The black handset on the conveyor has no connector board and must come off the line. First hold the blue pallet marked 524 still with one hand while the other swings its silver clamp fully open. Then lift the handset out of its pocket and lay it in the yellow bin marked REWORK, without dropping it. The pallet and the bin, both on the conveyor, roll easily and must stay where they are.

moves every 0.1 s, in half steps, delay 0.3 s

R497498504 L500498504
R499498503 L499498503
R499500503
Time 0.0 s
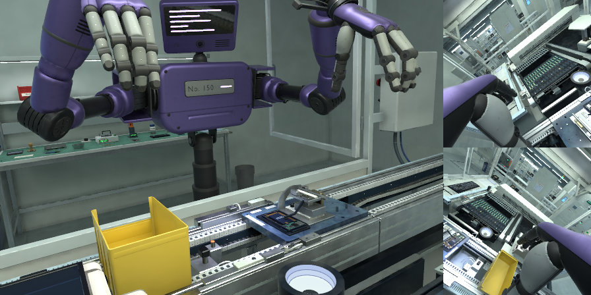C511 R451493436500600500548500412168t526482716i537682718m507683719r478684713l451681680e365512494 L602505477500600500452500587168t526518716i537318718m507317719r478316713l451319680e608516589

Re511502499 Le496496500
hold
Re507498501 L497498504e496494502
Re505496502 Le497496504
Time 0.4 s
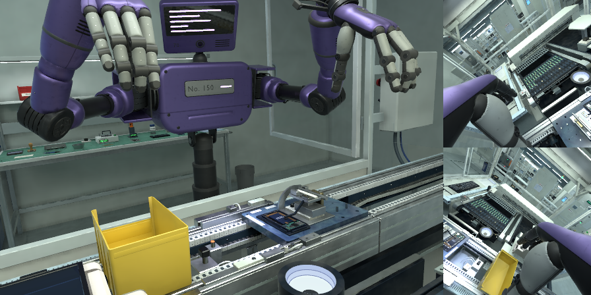C511 R451493436500600500548500412168t526482716i537682718m507683719r478684713l451681680e364512494 L602505477500600500452500588168t526518716i537318718m507317719r478316713l451319680e609516589

Re504494503 Le498492505
Re504496505 Le495490504
Re503494505 Le495490504
Re503492505 Le496490506
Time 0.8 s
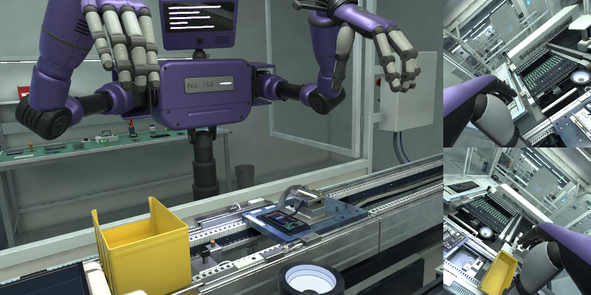C511 R451493436500600500548500412168t526482716i537682718m507683719r478684713l451681680e363511495 L602505477500600500452500587168t526518716i537318718m507317719r478316713l451319680e609516590

R499500503e503492505 Le497488508
Re501490506 Le497486508
Re499488507 Le497486508
Re499486507 Le497486508
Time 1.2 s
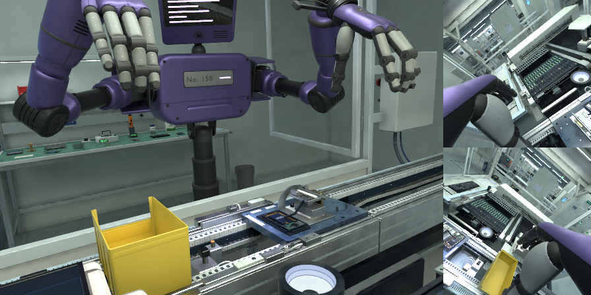C511 R451493436500600500548500412168t526482716i537682718m507683719r478684713l451681680e360509496 L602505477500600500452500588168t526518716i537318718m507317719r478316713l451319680e609515591

Re501488506 Le495484509
Re502488508 L499500503e495484509
Re502486508 Le495482509
Re502484508 Le495482509
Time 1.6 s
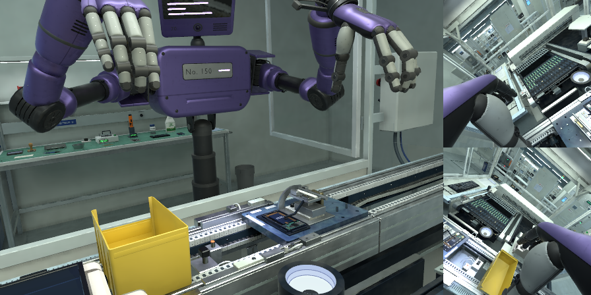C511 R451493436500600500548500412168t526482716i537682718m507683719r478684713l451681680e356505499 L602505477500600500452500588168t526518716i537318718m507317719r478316713l451319680e609512594

Re502484508 Le495482509
Re502482508 Le495482509
Re503482507 Le495480509
Re503482507 Le495480507
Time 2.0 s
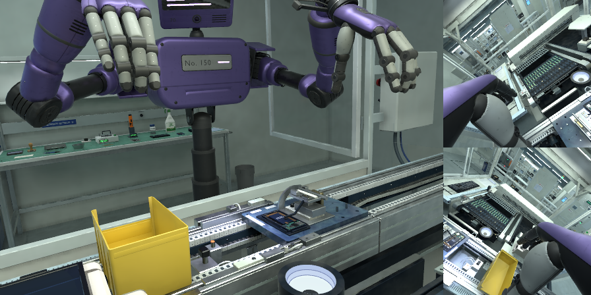C511 R451493436499600500548500412168t526482716i537682718m507683719r478684713l451681680e353502502 L602505477500600500452500588168t526518716i537318718m507317719r478316713l451319680e609510597

Re505484506 Le495480507
Re505484506 L497498504e495480507
Re507484505 Le495478507
Re507482505 Le495476507
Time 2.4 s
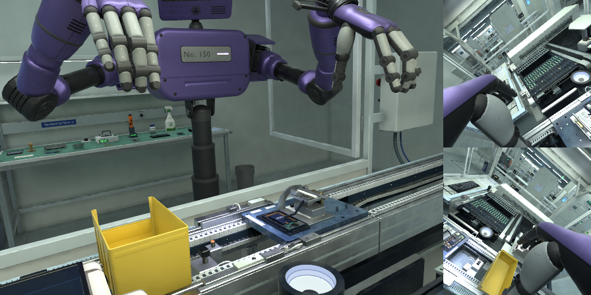C511 R451493436499600500548500412168t526482716i537682718m507683719r478684713l451681680e349497505 L602505477500600500452500588168t526518716i537318718m507317719r478316713l451319680e609507600

Re507482505 L499496503e495476507
R499496503e509482505 Le494478505
Re512486501 Le493480503
Re515490499 Le494482501
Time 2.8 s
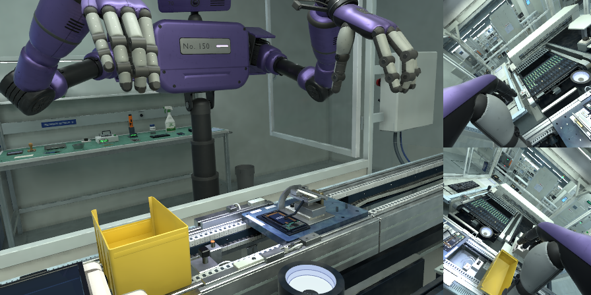C511 R451493436499600500548500412168t526482716i537682718m507683719r478684713l451681680e346492508 L602505477500600500452500588168t526518716i537318718m507317719r478316713l451319680e609503603

Re517494498 Le496484500
R497496504e518496496 Le495484498
Re520496495 L499494503e494484496
L497494504e494486496
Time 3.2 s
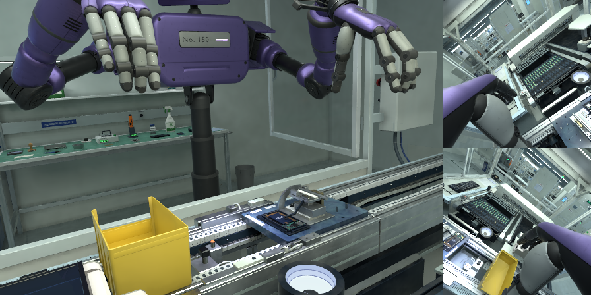C511 R451493436500600500548500412168t526482716i537682718m507683719r478684713l451681680e343488510 L602505477500600500452500588168t526518716i537318718m507317719r478316713l451319680e609501605

R499496503
hold
hold
hold
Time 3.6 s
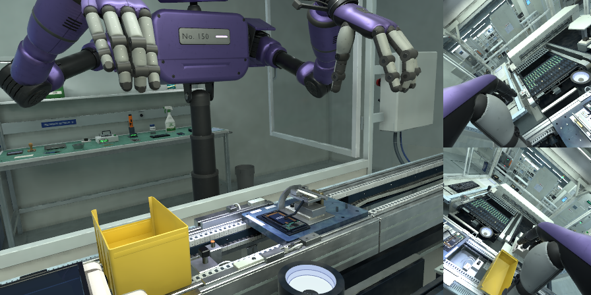C511 R451493436500600500548500412168t526482716i537682718m507683719r478684713l451681680e342486512 L602505477500600500452500588168t526518716i537318718m507317719r478316713l451319680e609499606

hold
Lt501500500i500499500
Lt530485504i501488495m500494500r500499500
Lt583433493i504465482m500471495r499486496l498497498
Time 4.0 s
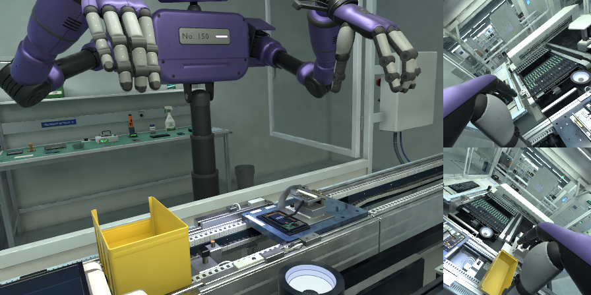C511 R451493436500600500548500412168t526482716i537682718m507683719r478684713l451681680e342486511 L602505477500600500452500587168t526518716i537318718m507317719r478316713l451319680e609499606

Lt602381463i508438460m500446483r496462484l493489493
Lt563350428i508444458m501432467r494454477l486477482
Lt489365422i506466470m501455473r494461476l483471475
Lt460418450i502490489m501479483r495469475l486473473
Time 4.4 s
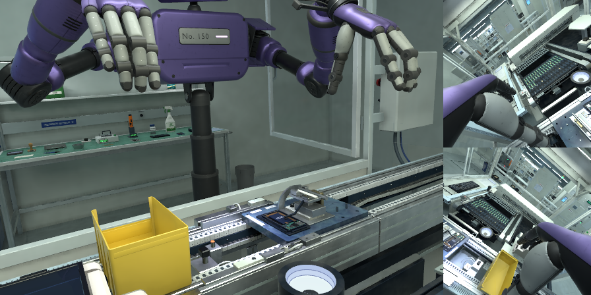C511 R451493436500600500548500412168t526482716i537682718m507683719r478684713l451681680e342486511 L602505477500600500451500587155t589478717i539298710m507297717r477307710l450319680e609499606

Lt475473486i501494493m500489489r498488489l493490490
Lt493501504i495508508m499505505r499500499l497496495
Lt498525516i485559538m498570535r502547529l501516513
Lt480548521i485619545m500656515r506622524l509573529
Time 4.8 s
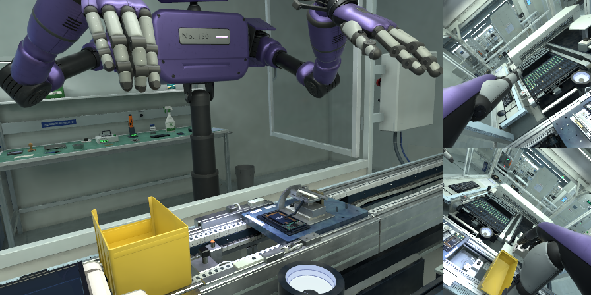C511 R451493436500600500548500412168t526482716i537682718m507683719r478684713l451681680e342486511 L602505477500600500451500587048t605323632i546257680m508240686r470253678l432289654e609499606

Lt460569512i492638525m503664448r511661462l524629496
Lt444574495i499591502m505604417r510619415l527619440
Lt457552486i500537494r505546420l508564430
Lt476525492i499505499m501505483r502506465l509512454
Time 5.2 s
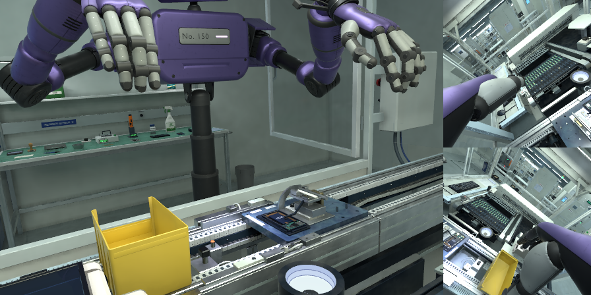C511 R451493436500600500548500412168t526482716i537682718m507683719r478684713l451681680e342486511 L602505478500600501452499588000t589357654i529347725m507361713r474348710l439339681e609499606

Lt492505493i500503499m500500491r501500489l505498487
Lt497503497i500504499m500501496l502499493
Ri498500500m500488500r500497500 Li500502499m500501496
Ri495500500m500455491r500466500l501486507 Lm500500498r500500499l500500498
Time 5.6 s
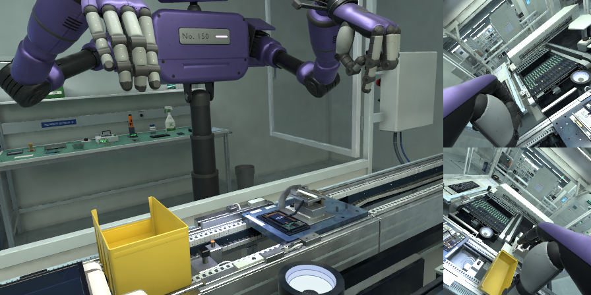C511 R451493437500600500548500412168t526482716i537682718m507683719r478684713l451681680e342486511 L602505478500600500452500588000t539420643i529408720m511424637r483430619l460433609e609499606

Ri492500499m501413458r501411475l506438509 Li501505499
Ri492500499m503412421r504395424l512395475 Li500499500
Rm504448432r503432410l510410429 Li500499500
Rm502484463r502478440l505458419
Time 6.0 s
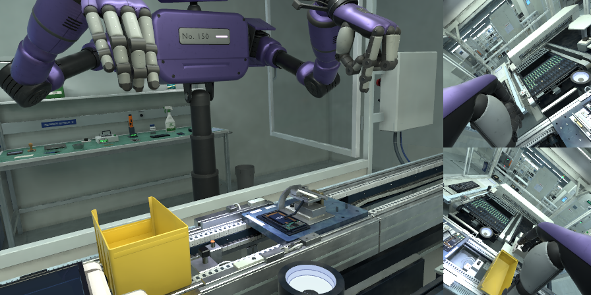C511 R451493436500600500548500412158t526482716i533682718m507649714r478660713l452671685e342486511 L602505477500600500452500588000t537423640i530416718m511424631r483430616l461432604e609499606

Rm501496488r501499481l502495452 Li500501500
Rm501499491r501500496l501501484 Li500503499
Rr501500496l501500497 Li500501500
Rl500500498
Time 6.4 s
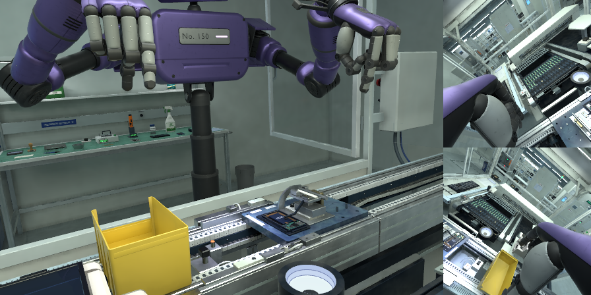C511 R451493436499600500548500412122t526481716i527682717m510577638r481569623l462567613e342486511 L602505477500600500452500588000t537423640i530415718m511424630r483430616l461432604e609499606

Rr500500496
R503500505499498498500t500507501i500485502r500501497 L495500504
R513506509498492496500t500512501i500481502 L488508508497500499500e504500503
R528514511496486495500t500513501i500484501 L477518511494500496500e512506512
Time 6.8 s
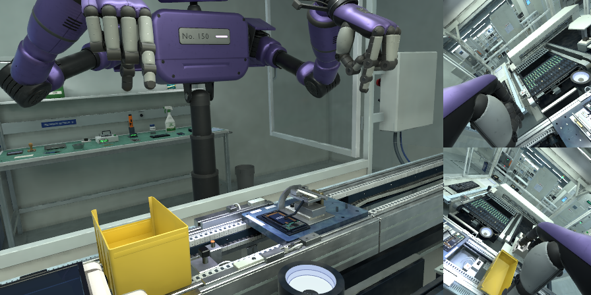C511 R451493436500600500548500412122t526481716i527682717m511576630r483569619l463568605e342486511 L602505477500600500452500588000t537423640i530416718m511424630r483430616l461432604e609499606

R541522516495478494500t500513500i500488500 L469526515493498495500e519508517
R552528521494472492500t500513500i500487500 L462532518493498495500e526506521
R558530523493470490500t500513500i500487500 L458538518492498497500e534502524
R563532525492468488500t500513500i500487500 L454542520492500497500e535496523
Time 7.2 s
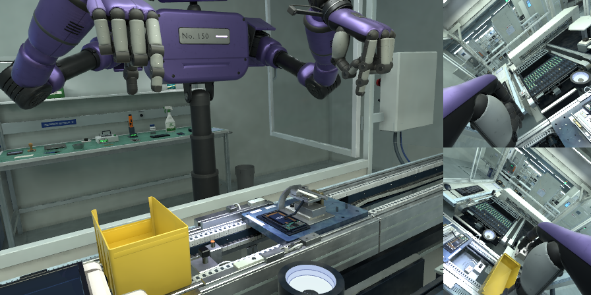C511 R456495438502600498555497417098t526495718i527662719m511576630r483570616l462568604e342488512 L598508479502600497451504587000t537423640i530416718m511424630r483430616l461432604e611501608

R566534526494466487500t500512500i500488500 L453544523492500497500e532494520
R566534526494466487500t500511500i500488500 L453544523493500499500e512508516
R564534522493468486500t500511500i500488500 L454544520495500498500
R565536524493468486500t500511500i500488494 L451544519495500498500
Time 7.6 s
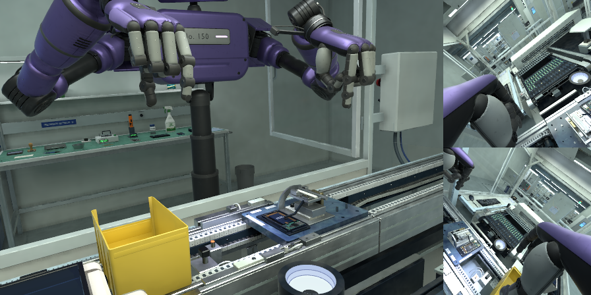C511 R470502442508600494574490433073t527512718i527645719m511576630r483570616l462568604e343494514 L590517482508599489450513586000t537423640i530416718m511424630r483430616l461432604e619503615

R565536524493468486500t500511500i500491493 L451544519494500496500
R565534524493468486500t500510499i500495492 L452546521493500495500
R565534524493468486500t500510492 L452546521493498495500
R564534522493468486500t501503498i500497498r500500499 L451544522491498495500e480532510
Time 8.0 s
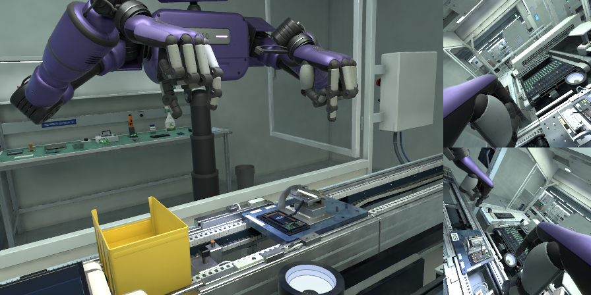C511 R485510446516598493588482455051t527526718i527628716m511576630r483570616l462568604e348501516 L580526486511598482449521584000t537423640i530416718m511424630r483430616l461432604e620508620

R564536522494468487500t500507501i501490498m500500496r500501496l501501497 L451544522493500495500
R567536523494468487500t499498503i499501500m499500500r500500499l501500500 L452546521493500495500
R567534523492468488500t500504497i499501500 L451546519493498495500
R567534523492468488500t501510499i501494499m500500498r500500498l500500498 L453546518493498495500
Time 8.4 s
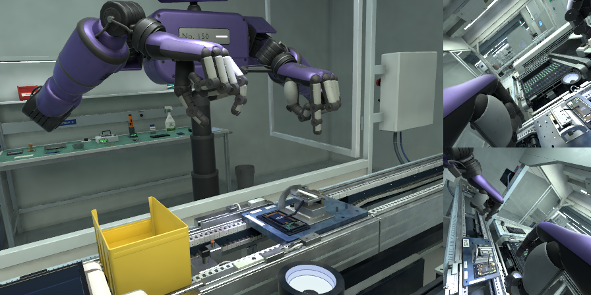C511 R500518450526596494594473480039t527535714i527624710m511576630r483570616l462568604e355508516 L570536489516595475449530581000t537423640i530416718m511424630r483430616l461432604e616517624

R567534523494468487500t500501495i500502501m500500501r500500501l500500501 L455546517493500495500
R567536523494468487500i499504501l500500501 L460548515493500495500e480522510
R566536521492470488500t499495495 L467548509494500496500e481518507
R561538521493472490500 L471548505494500496500e481520507
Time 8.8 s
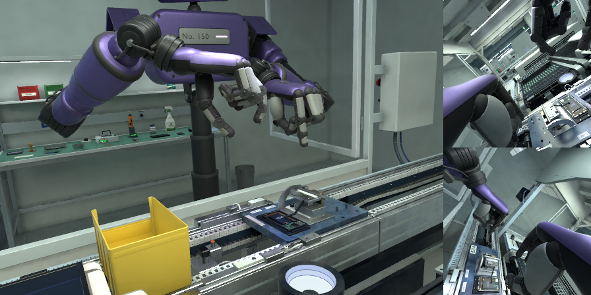C511 R515525455534594497594466507029t527543714i528619709m511576627r483570614l463569602e367513516 L560546493520593469450537578000t537423640i530416718m511424630r483430616l461432604e611525627

R556546520494476492500 L474550506496500497500e478520506
R551554518495480494500 L477550502495498498500e480518505
R544560518496484495500 L479548502495500498500
R536566516496488497500 L486550498496500497500
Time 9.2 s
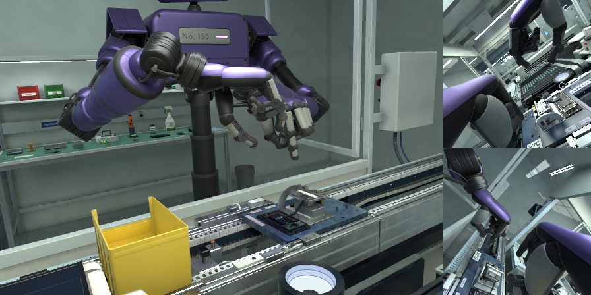C511 R529534459542591502586460531036t526538709i526626711m511576630r483570616l462568604e382517515 L554557494524590464451544576000t537423640i530416718m511424630r483430616l461432604e607530630

R528568513496494497500 L497546488
R520566510497498499500 L505542482
R511560510 L510536484e500498500
R506546508 L508526489498502501500e504496498
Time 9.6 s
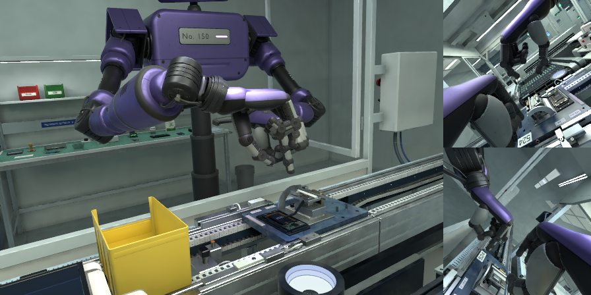C511 R539548463544589506580458543036t526538709i526626711m511576630r483570616l462568604e394521517 L550568493527588461451547573000t537423640i530416718m511424630r483430616l461432604e602535632

R503530507 L506514495
R503516505 L501508497
hold
R499500503
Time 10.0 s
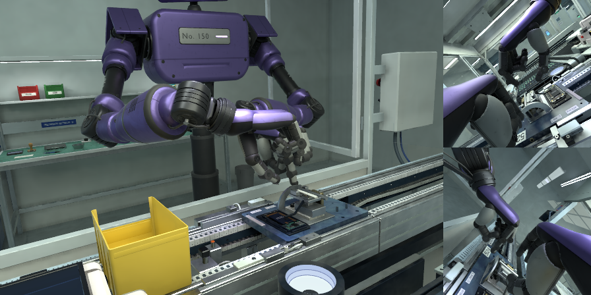C511 R542561464545589506579458544036t526538709i526626711m511576630r483570616l462568604e397525520 L552575489527588461451547574000t537423640i530416718m511424630r483430616l461432604e601536632

hold
hold
hold
hold
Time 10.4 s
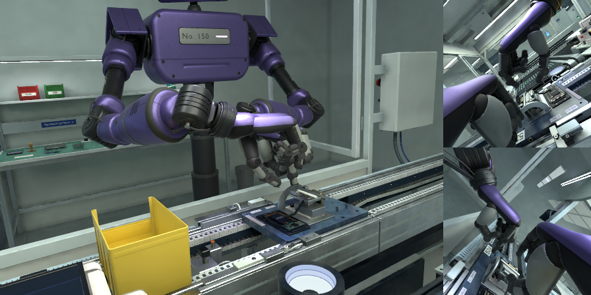C511 R542562464544589505580458543036t526538709i526626711m511576630r483570616l462568604e398526521 L553576489526588461451547574000t537423640i530416718m511424630r483430616l461432604e601536633

R497496504 L497496504
R497494504
hold
hold
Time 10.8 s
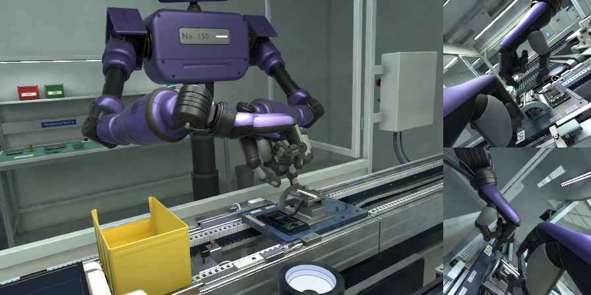C511 R542562464544589505580458543036t526538709i526626711m511576630r483570616l462568604e397526521 L553576489526588461451547574000t537423640i530416718m511424630r483430616l461432604e601536633

hold
R501504502501500497500 L498508501
R502510504502500495500 L498520501
R502518504504500494500 L498534501
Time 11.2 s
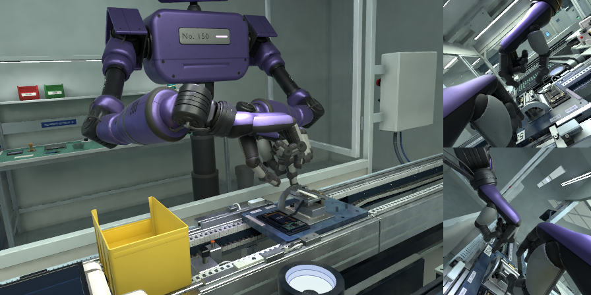C511 R542562464544589505580458543036t526538709i526626711m511576630r483570616l462568604e397526521 L552576489526588461451547574000t537423640i530416718m511424630r483430616l461432604e601536633

R504522503505500491500 L499540498e490504498
R506526504504500489500 L500536500e489502496
R507530505505500491500 L500526500498498501500e491502495
R510528506505502491500 L498518501
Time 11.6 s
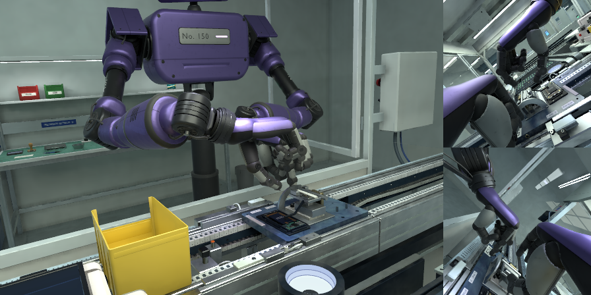C511 R543565465548587507578454543036t526538709i526626711m511576630r483570616l462568604e398528522 L552582488526588461451547574000t537423640i530416718m511424630r483430616l461432604e600538634

R509526505505502491500 L499518503
R504522505504502494500 L499514503
R503516505502500495500 L499512503
R504510503501500497500 L499516503
